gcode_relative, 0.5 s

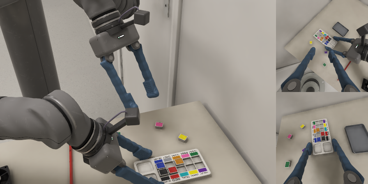R 647 -247 820, 46 47 -75, 72 -69 0, 75. L 578 -164 935, 54 -13 -83, -21 -98 1, 51. Camera 854 -605 1350, -43 67 -61, 85 53 -2

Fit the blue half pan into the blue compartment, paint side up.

T1 G91 G1 X0.1 Y-0.1 Z4.2 A0.0 B0.0 C0.0 S89.6
